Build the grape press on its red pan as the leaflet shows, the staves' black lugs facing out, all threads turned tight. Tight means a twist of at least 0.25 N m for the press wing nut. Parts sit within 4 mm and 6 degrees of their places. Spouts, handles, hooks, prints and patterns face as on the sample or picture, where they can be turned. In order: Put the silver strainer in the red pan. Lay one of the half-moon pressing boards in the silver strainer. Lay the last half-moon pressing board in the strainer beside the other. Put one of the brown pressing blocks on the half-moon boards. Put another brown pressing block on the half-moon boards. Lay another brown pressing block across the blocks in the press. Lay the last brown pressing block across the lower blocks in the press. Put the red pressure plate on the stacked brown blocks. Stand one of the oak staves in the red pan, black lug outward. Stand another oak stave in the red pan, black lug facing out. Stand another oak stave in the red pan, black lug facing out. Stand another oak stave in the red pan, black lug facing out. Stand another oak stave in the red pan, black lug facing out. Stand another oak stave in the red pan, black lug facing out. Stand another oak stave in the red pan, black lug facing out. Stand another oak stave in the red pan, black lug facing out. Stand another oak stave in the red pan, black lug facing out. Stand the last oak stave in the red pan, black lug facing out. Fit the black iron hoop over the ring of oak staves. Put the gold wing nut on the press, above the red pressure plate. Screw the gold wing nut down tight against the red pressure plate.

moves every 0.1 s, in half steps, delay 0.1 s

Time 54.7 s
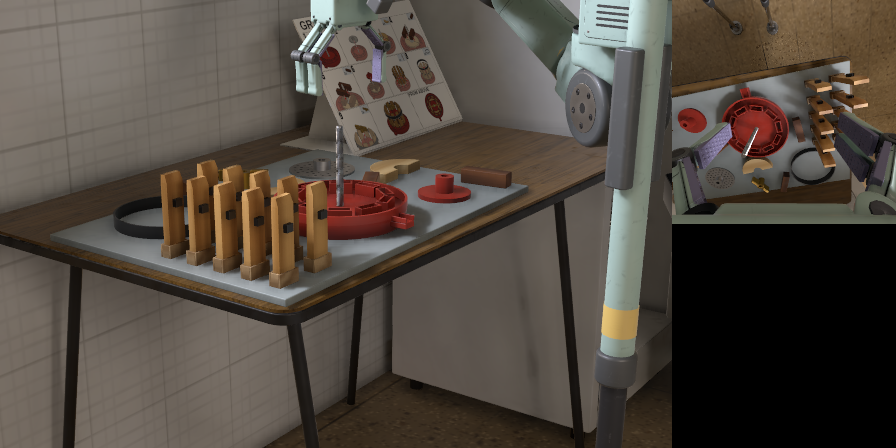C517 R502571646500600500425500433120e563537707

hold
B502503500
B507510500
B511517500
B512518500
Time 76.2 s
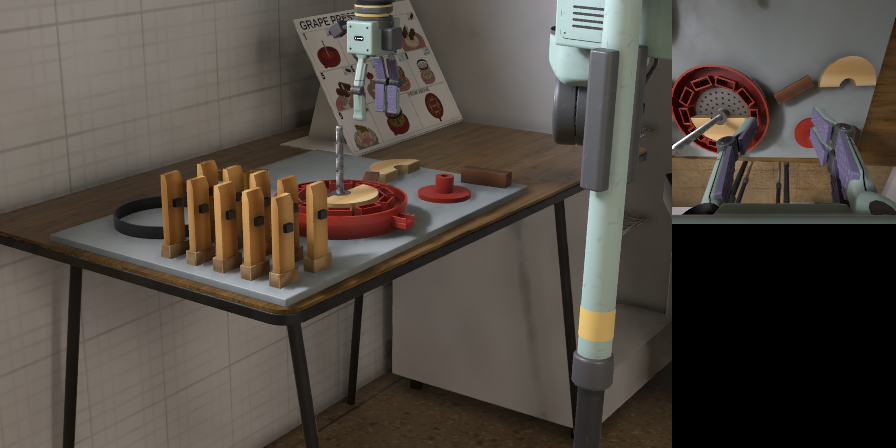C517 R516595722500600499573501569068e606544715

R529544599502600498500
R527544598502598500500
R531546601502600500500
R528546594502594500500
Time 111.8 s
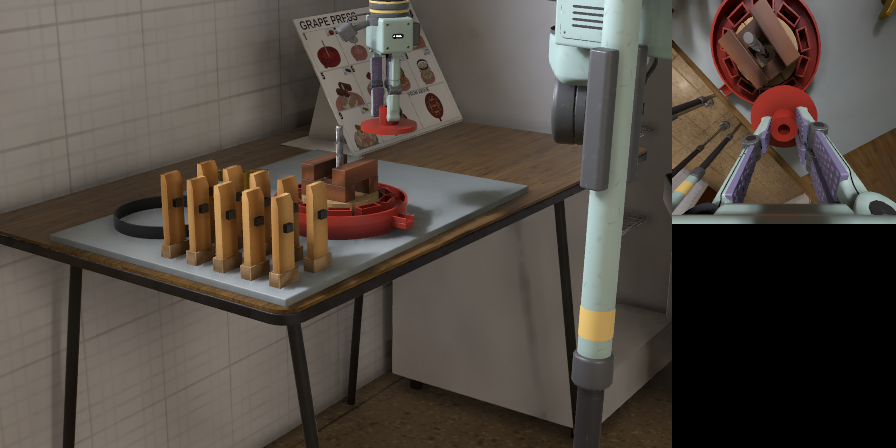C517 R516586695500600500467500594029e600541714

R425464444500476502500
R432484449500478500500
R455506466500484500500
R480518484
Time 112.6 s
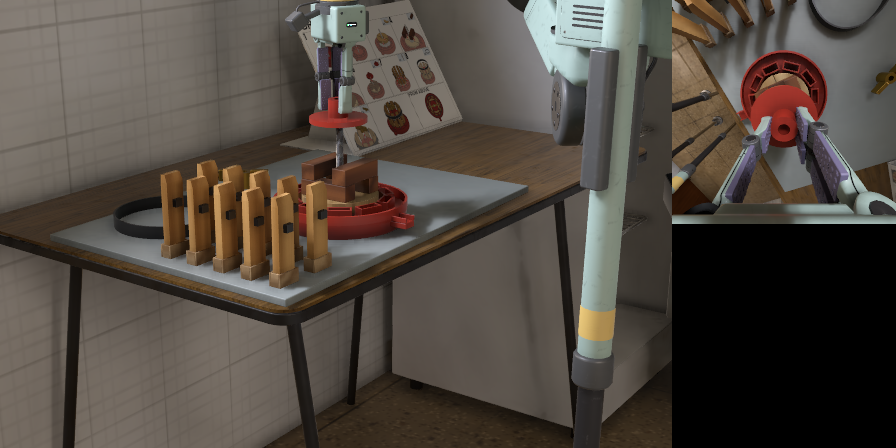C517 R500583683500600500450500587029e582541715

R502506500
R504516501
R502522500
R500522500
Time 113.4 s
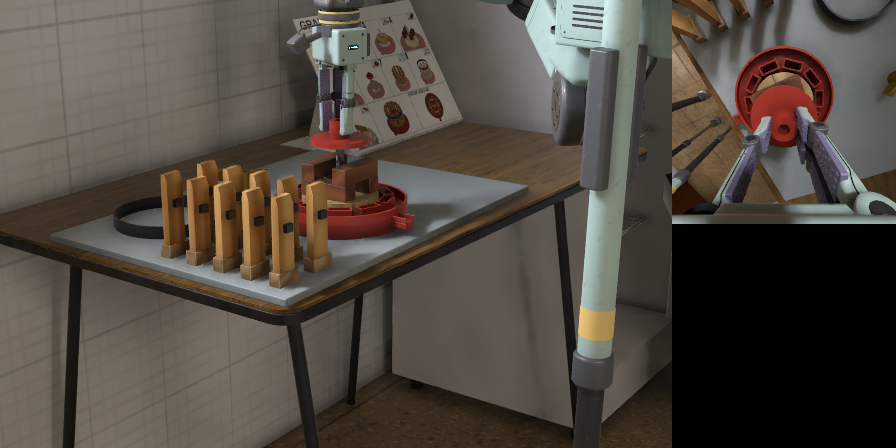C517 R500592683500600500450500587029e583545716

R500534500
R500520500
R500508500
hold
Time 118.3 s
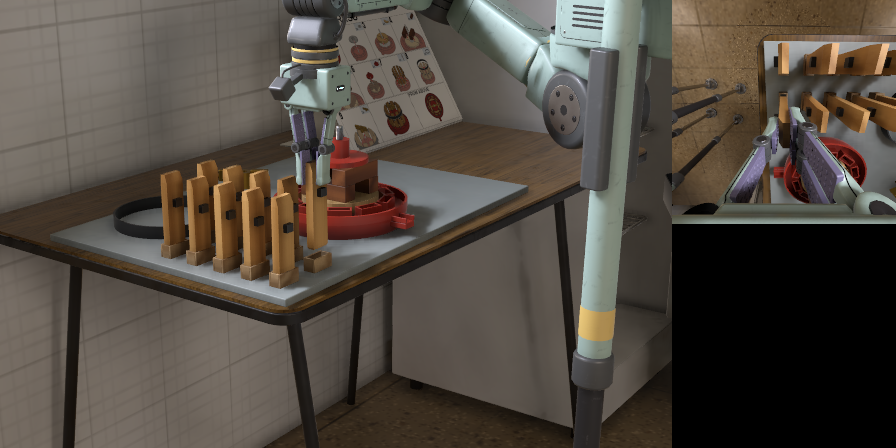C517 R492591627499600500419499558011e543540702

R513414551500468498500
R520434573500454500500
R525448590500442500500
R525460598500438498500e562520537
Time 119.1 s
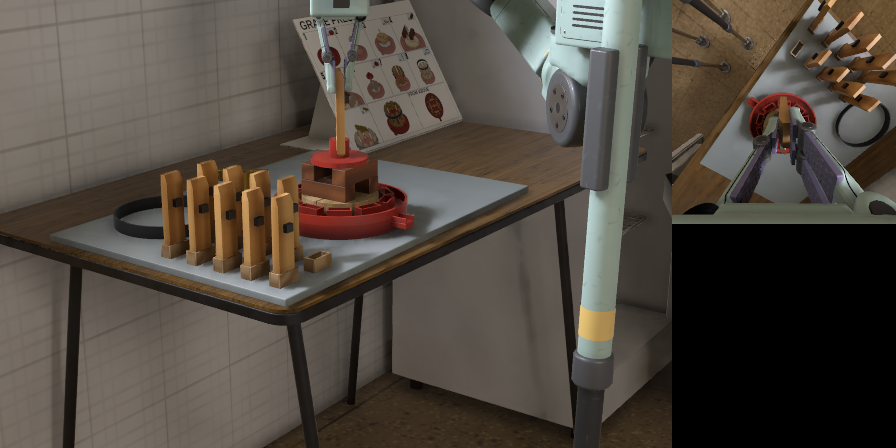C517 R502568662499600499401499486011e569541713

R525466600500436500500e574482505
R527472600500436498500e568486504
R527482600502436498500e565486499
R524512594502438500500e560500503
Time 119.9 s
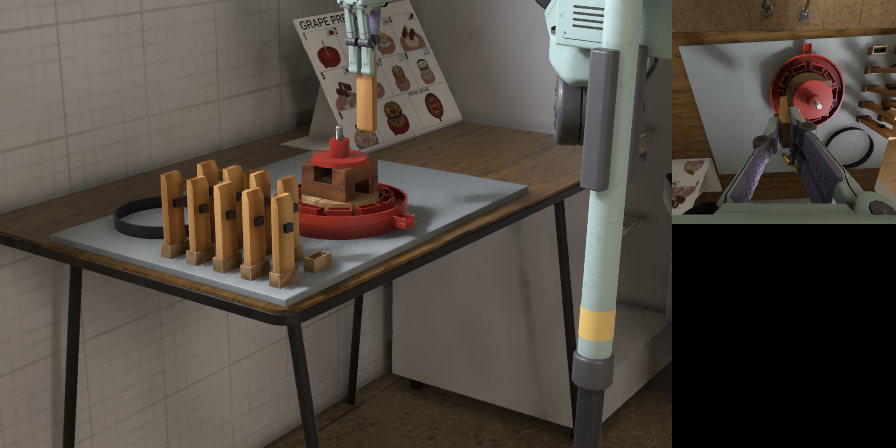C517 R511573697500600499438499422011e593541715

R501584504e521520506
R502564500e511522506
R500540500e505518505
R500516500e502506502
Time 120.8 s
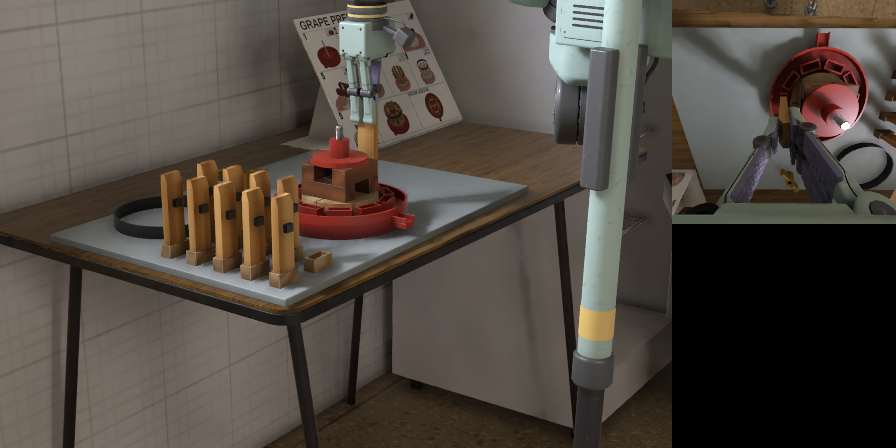C517 R511591698500600500440500420011e598547717

R500526500498500502500
R500526500
R500524500
R500520500
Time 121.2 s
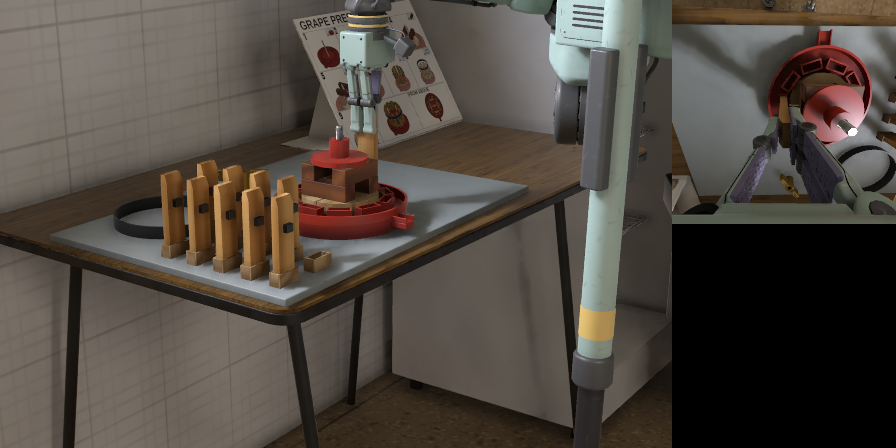C517 R511595698500600498440498420011e599550718

R500512500
hold
hold
R500500500500500500513
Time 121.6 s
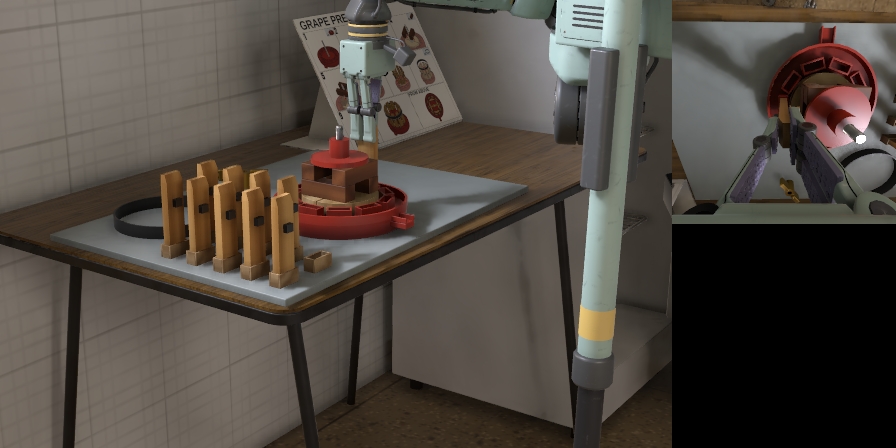C517 R511598698499600499440498420011e599552718

hold
hold
hold
R500496500
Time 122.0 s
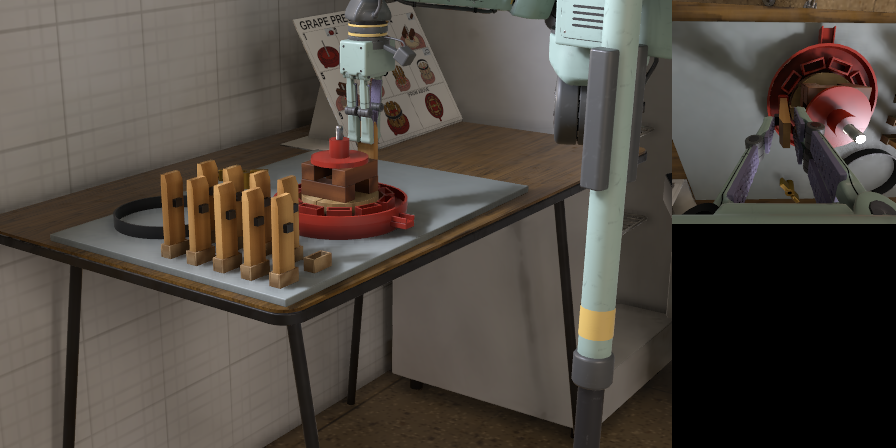C517 R511598698499600499440498420024e599552718

R500480500
R500460498500500500504
R495432491500506500500
R489416480500514500500
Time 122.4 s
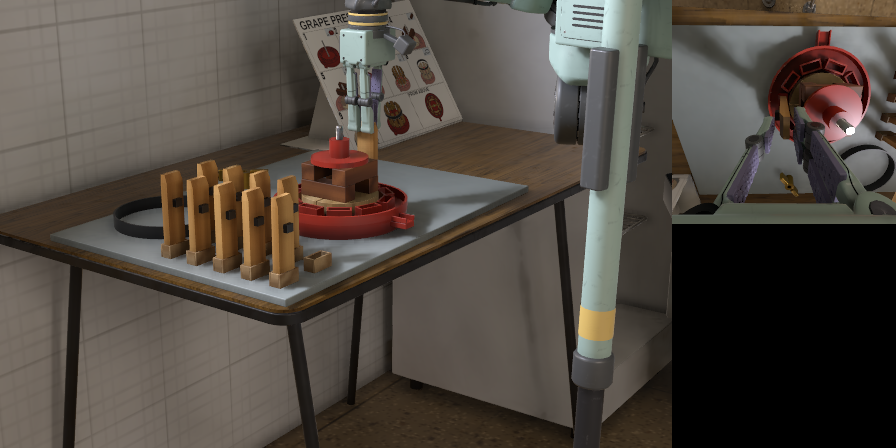C517 R511590697499600498439498421028e598548717

R476430449500536500500
R465464421500556498500
R456494405500566498500e438462485
R454512405500568500500e426490493
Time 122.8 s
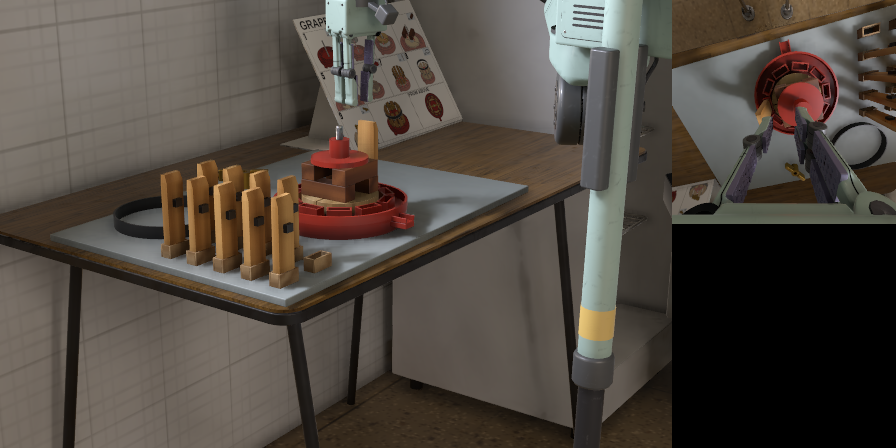C517 R506580685500600499419499442028e592538714

R456520405500568500500e420502494
R455522401500570500500e410512494
R455520401500570500500e404520491
R456520403500570502500e405520485
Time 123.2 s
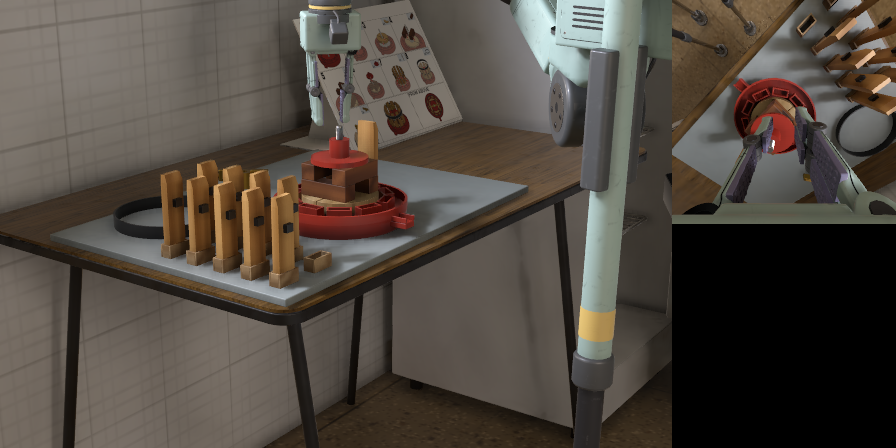C517 R495585662500600500400500494028e569538711

R454522403498572502500e407508473
R454524403498570500500e409504466
R459524411500564500500e413508462
R465526425500554500500e425516466
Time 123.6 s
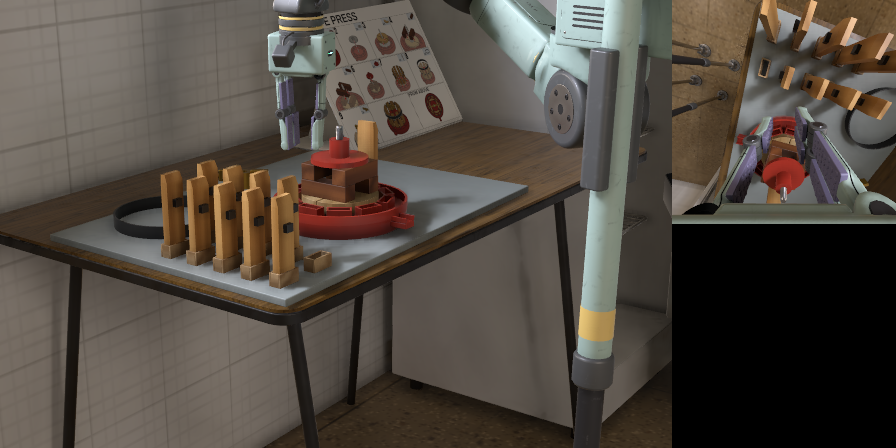C517 R485590642500600500409500543028e549540704

R475526447500540502500e447522478
R487520471498522502500e473522493
R496512489e488516500
hold
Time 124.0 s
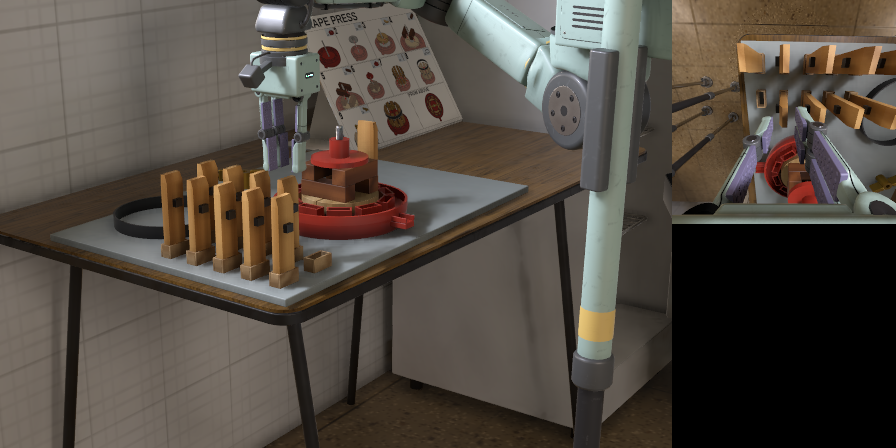C517 R482594634500600500420500559028e541543701

R502500500500500500500
hold
R500500500
hold
R500502500
R500512500
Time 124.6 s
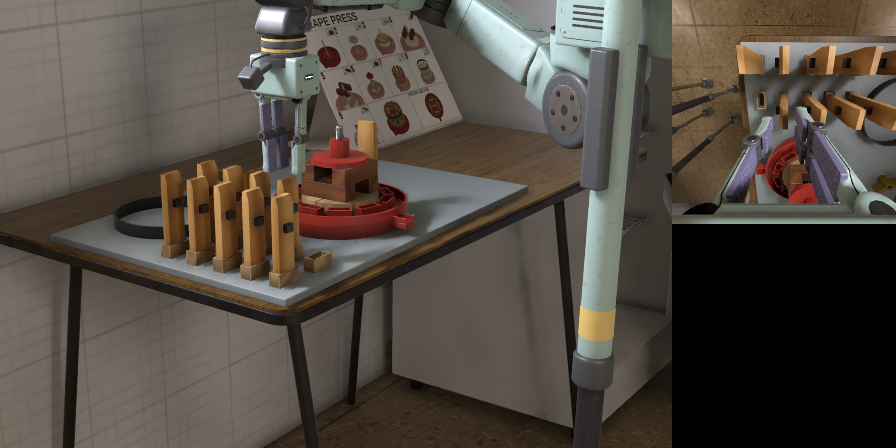C517 R482594634500600500420500560028e541544701

R500524502
R500536502
R500540500
R500534500
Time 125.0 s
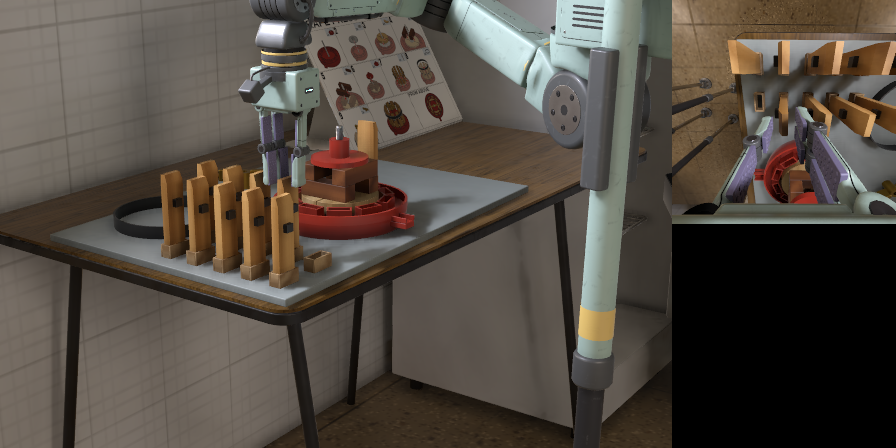C517 R482600634500600500420500560028e541546702

R500522500500500502472
R500512500
R500506500
hold
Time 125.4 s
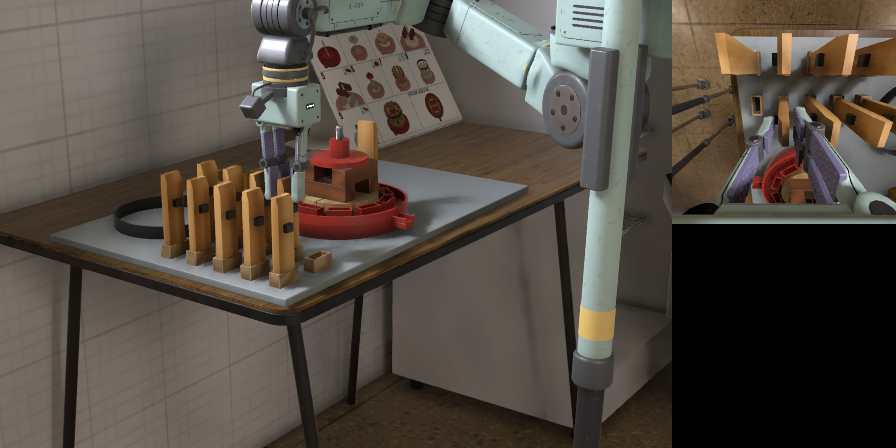C517 R482604634499600500420500560017e541548703

hold
hold
R500478500
R500454502
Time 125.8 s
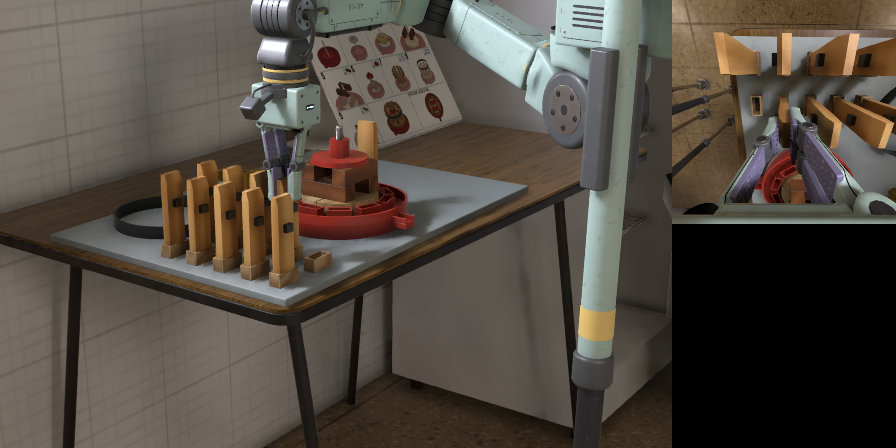C517 R482603634499600500420500560011e541547703

R501420506500496500500
R504398513500490498500
R507392528502474498500
R512398545500456500500
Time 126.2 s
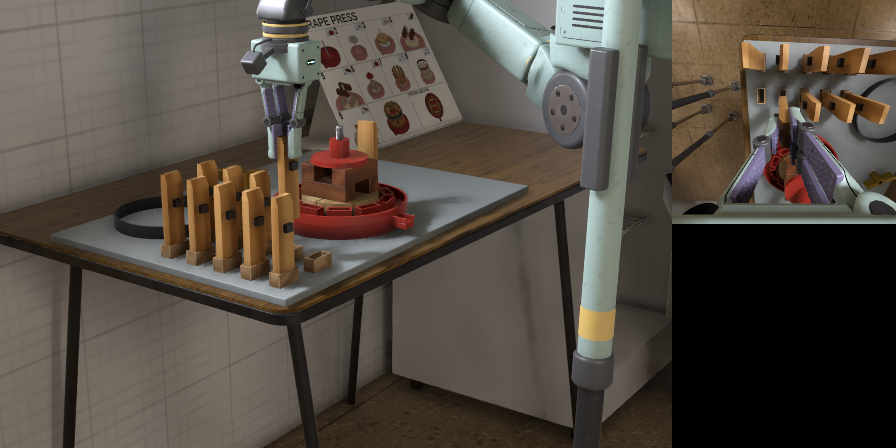C517 R482586636500600500416500555011e543542702

R518416568500436500500
R523432587500420498500e544508528
R525452598502408498500e551512531
R528466605502402500500e557512532
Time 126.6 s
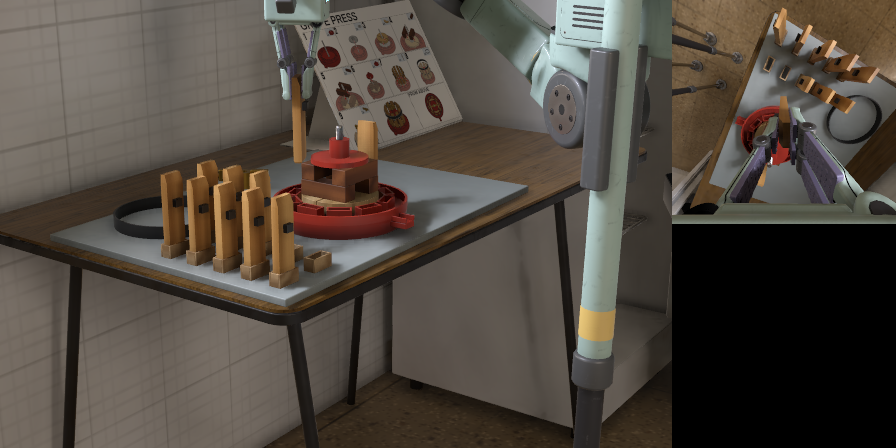C517 R486569651500600499400500509011e550540705

R528476605500402500500e560512531
R528480605500402498500e563502525
R527482602502404498500e555504520
R528484605502402500500e558502516
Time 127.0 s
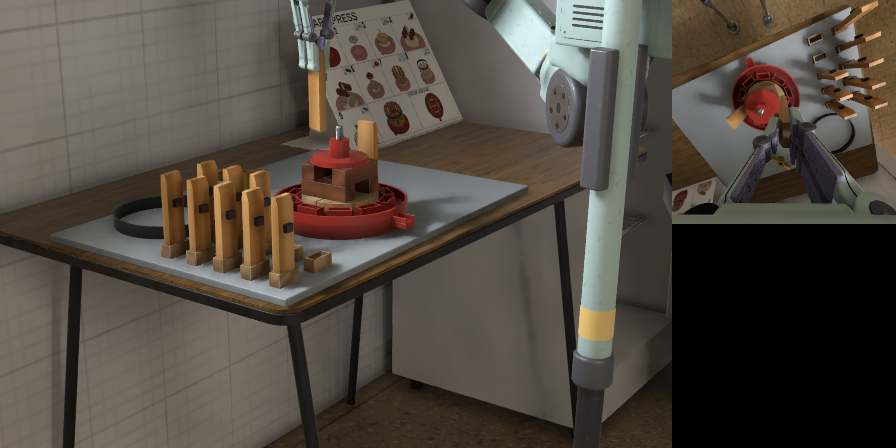C517 R493563676500600499425499434011e565543713

R528500605500402500500e569492512
R528522605502402500500e576486509
R523554587502418500500e567506512
R516584562502440500500e552526515
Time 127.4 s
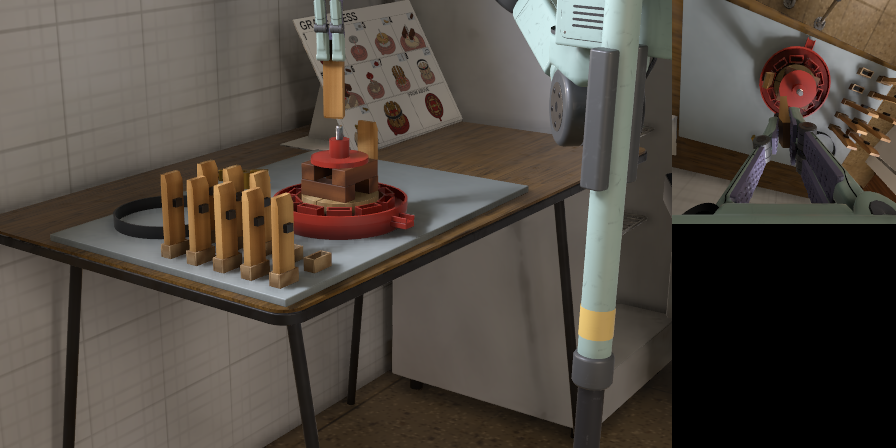C517 R498566695500600499476499403011e577542715

R508600536500464500500e536538516
R505598515500484500500e524544516
R502576502e512538512
R500552500e503530509
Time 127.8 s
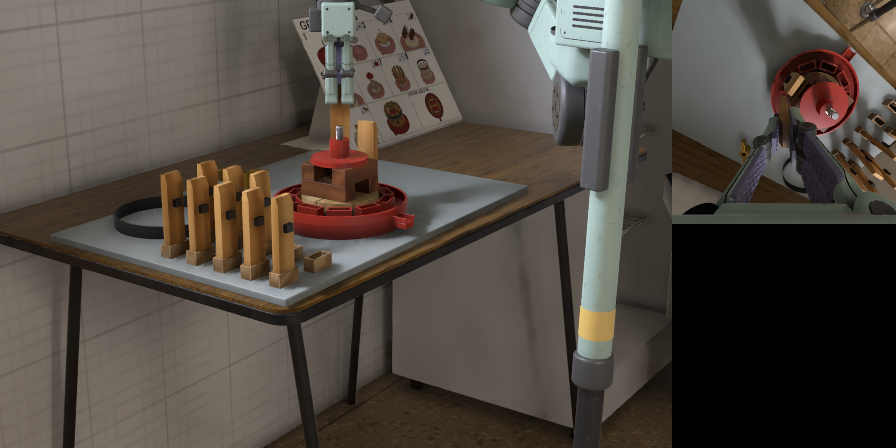C517 R500586702500600499499499400011e585549718

R500524500e501514504
hold
hold
hold
R498510498
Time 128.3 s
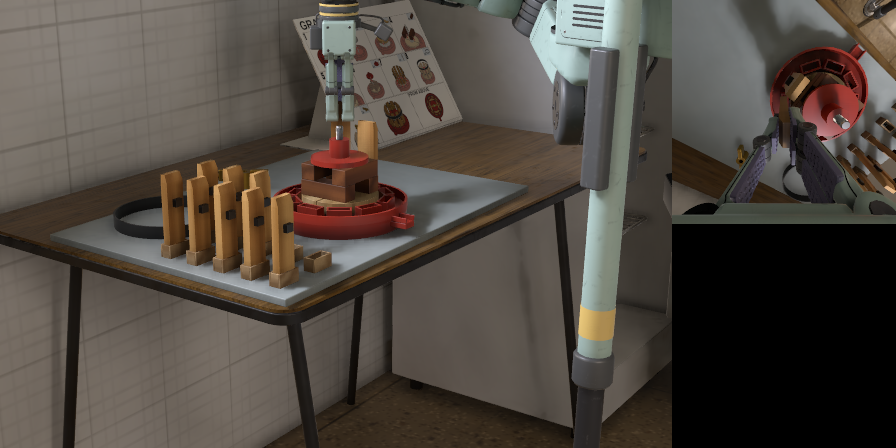C517 R500591702500600500498500400011e586553719

R498520498498498500500
R500526498
R502526500
R502522500
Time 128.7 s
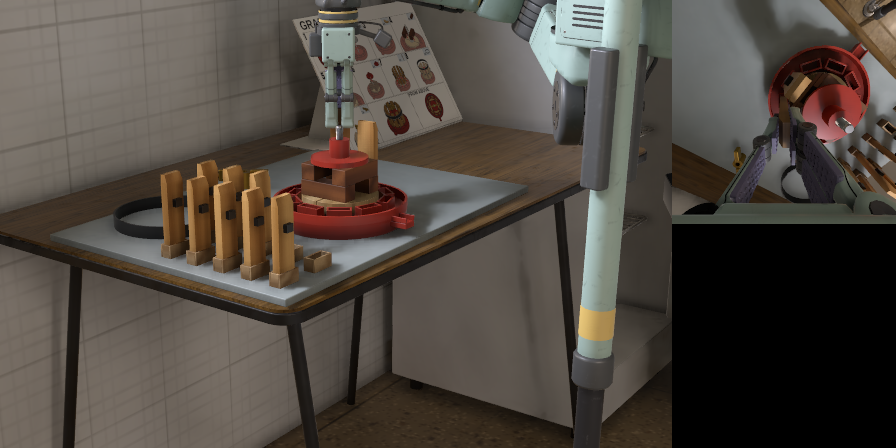C517 R500595702500600499499499400011e586556720

R502520500
R500512500
hold
R500500500
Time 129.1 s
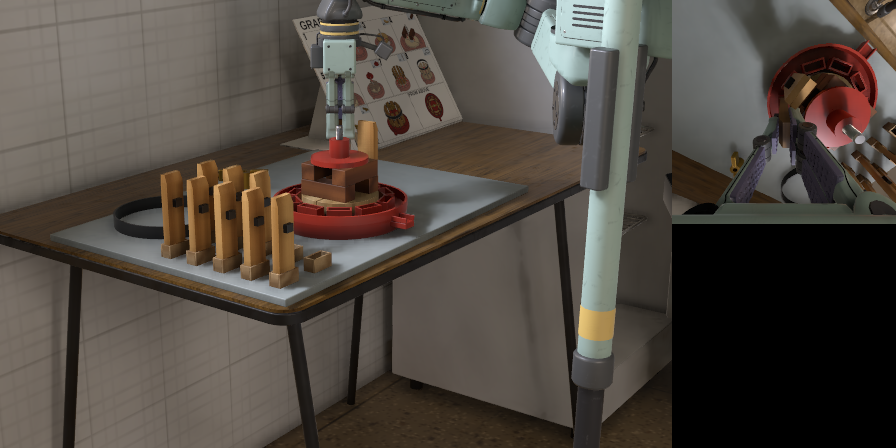C517 R500598702500600499499499400011e586557720

hold
R500500500500500500513
hold
hold
hold
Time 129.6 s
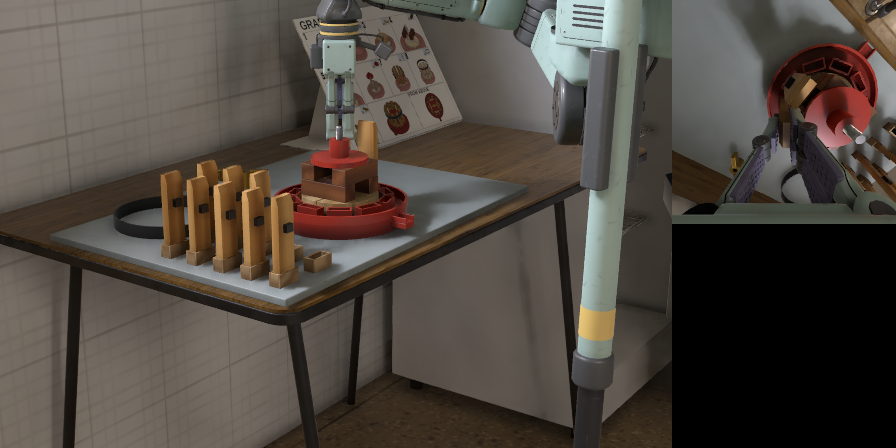C517 R500598702500600499499499400018e586557720

hold
hold
R500496500
R500482500
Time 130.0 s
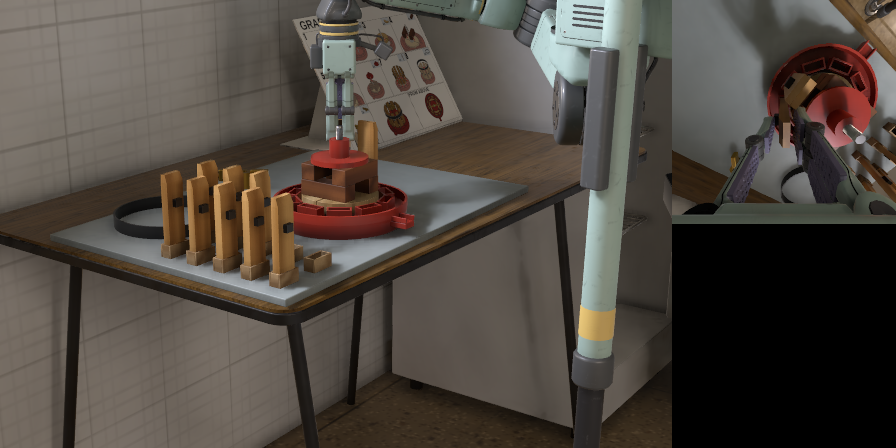C517 R500598702500600499499499400024e586557720

R500460498500502500504
R497430491500510500500
R489412480500522500500
R476430451500550500500
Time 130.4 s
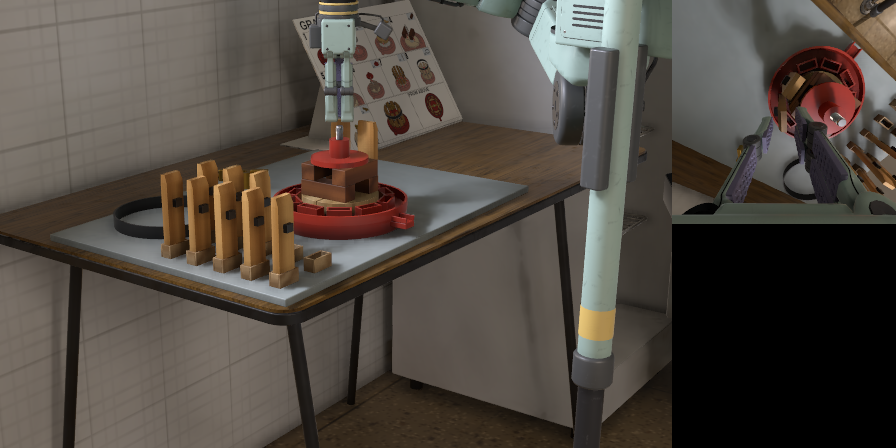C517 R500587700500600499494499400028e585553719

R464466427500576498500
R457496411500592498500e454442472
R455512409500596500500e452454473
R457518409500596500500e443480480
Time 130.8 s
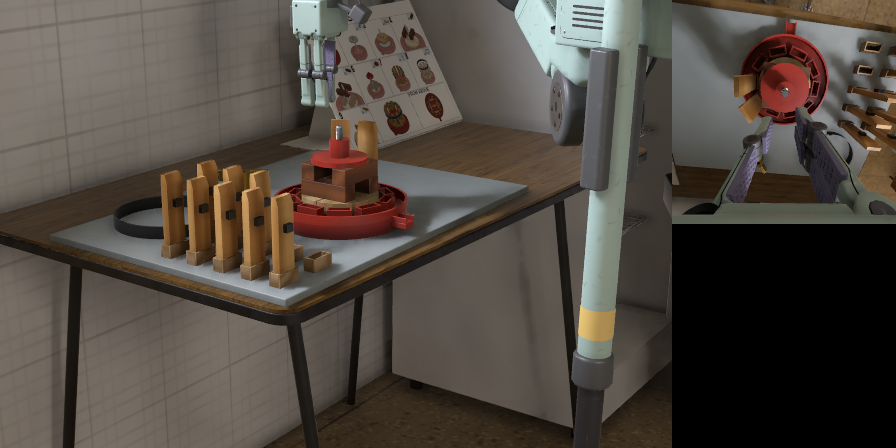C517 R492581685500600499442500418028e577540714

R455522409500598500500e432500484
R455522409500598502500e426508483
R455520409500598502500e422514480
R457520409500598500500e421516476
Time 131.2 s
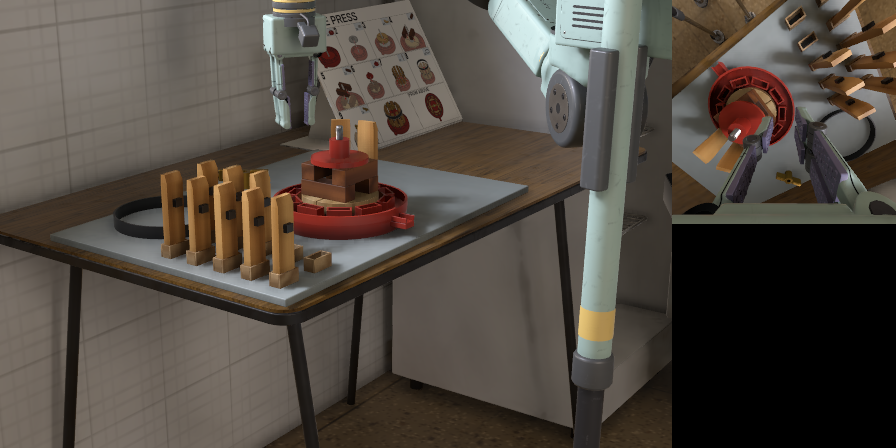C517 R482586663500600500401500484028e559539708

R459524411500596500500e424508468
R462526418500588500500e428514469
R465526425500580502500e436516470
R475526449500558502500
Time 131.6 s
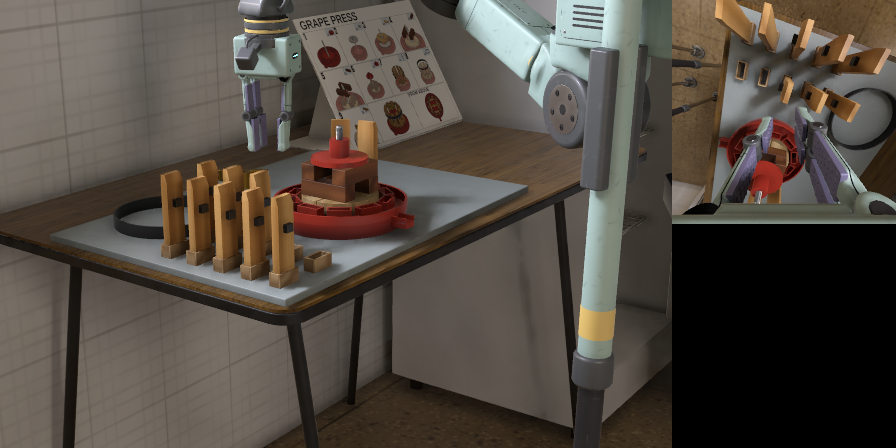C517 R474590647500600500409500541028e546540703

R486520473500532502500
R496512489
R499504496498504500500
hold
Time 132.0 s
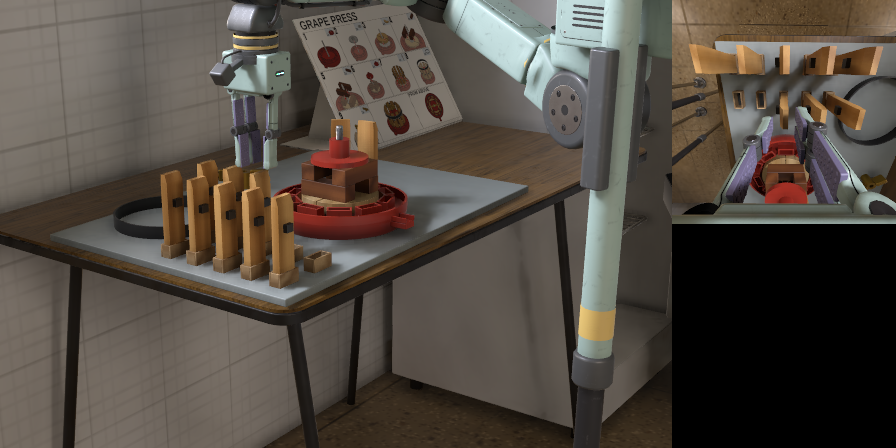C517 R471594642500600500420500560028e540541700

R500500502500500500500
R500502502
R500512502
R502524502
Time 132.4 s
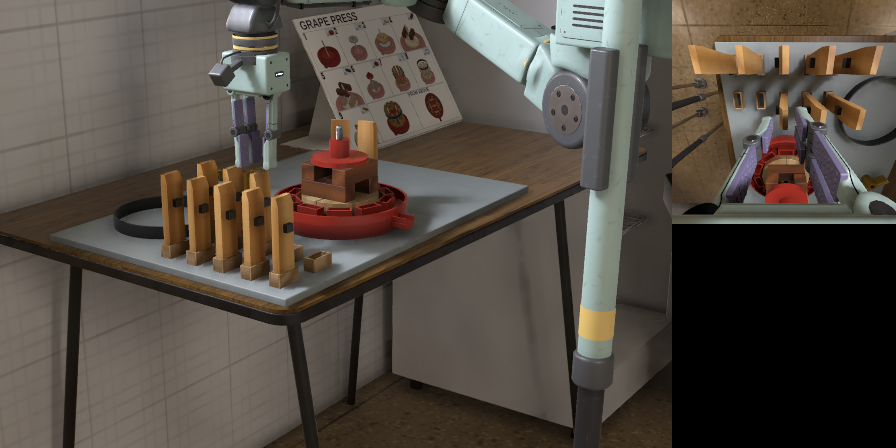C517 R471594642500600500420500560028e540542700

R502536502
R500540500500498502500
R500534498
R500522500500500500472
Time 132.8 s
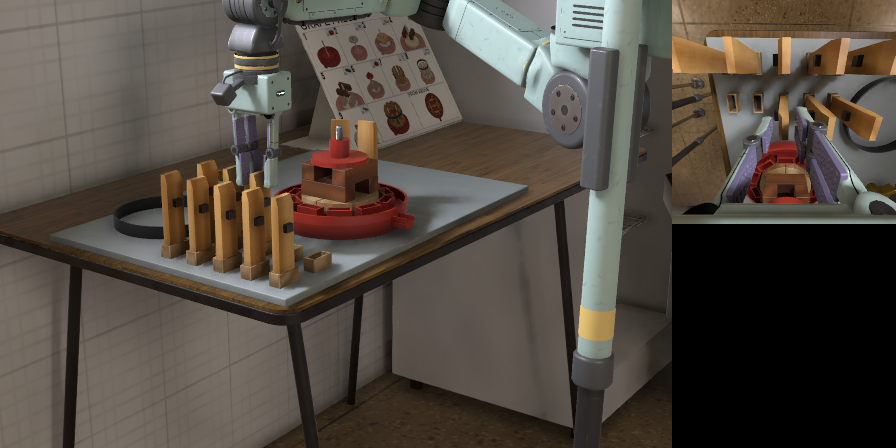C517 R471603642499600500419499559028e540545701

R500512500
hold
R500502500
hold
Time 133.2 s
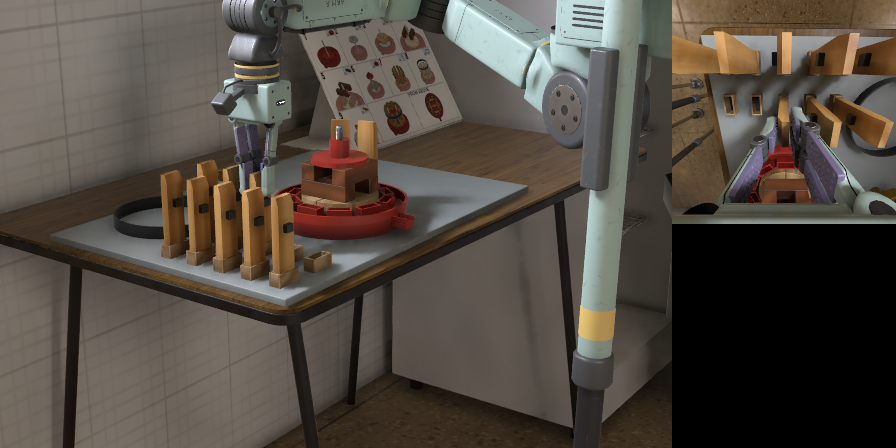C517 R471604642500600500420500559012e540546702

hold
hold
hold
R500480500
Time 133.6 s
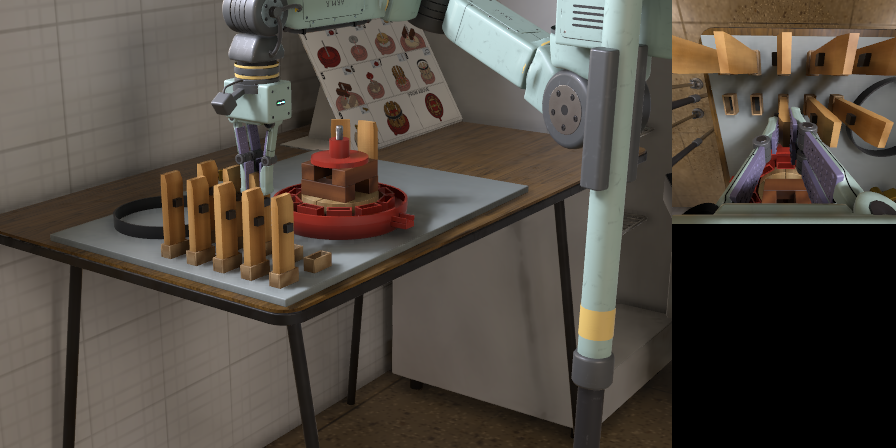C517 R471604642500600500420500559011e540546702

R502454500
R504422503500498500500
R510400512500494500500
R529402530500482500500
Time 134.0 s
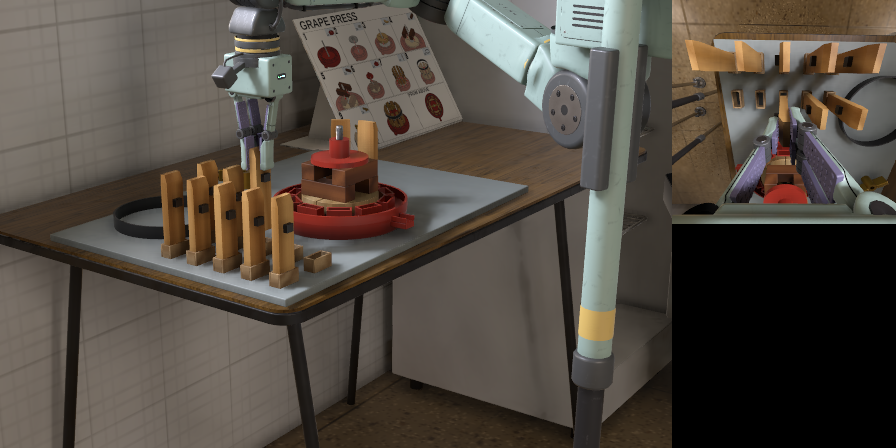C517 R472592643499600500419499558011e541542701

R548414549500472500500
R566438564500462498500
R576454576500456498500
R579464579500454498500
